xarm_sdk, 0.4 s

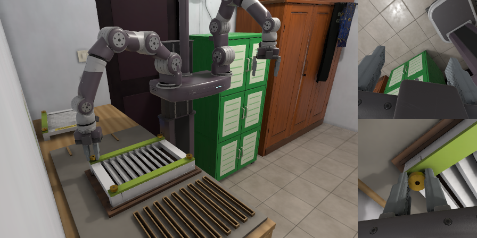R 141 -627 100, 0 0 -100, 44 90 0, 24. L 327 209 354, 0 0 -100, -71 -70 0, 94. Base. Camera 982 -780 592, -75 53 -39, 58 81 -2
right.set_servo_cartesian([140.9, -626.5, 100.3, -180.0, -0.1, 153.9])
right.set_gripper_position(218)
left.set_servo_cartesian([326.5, 209.0, 354.3, 179.9, -0.1, -45.3])
left.set_gripper_position(850)
base.move(0.0, 0.0, 0.0)

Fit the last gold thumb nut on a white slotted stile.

right.set_servo_cartesian([141.0, -626.4, 98.3, -180.0, 0.0, 98.7])
right.set_gripper_position(0)
left.set_servo_cartesian([326.4, 209.1, 354.1, 179.9, -0.1, -45.3])
base.move(-0.2, 0.0, 0.0)
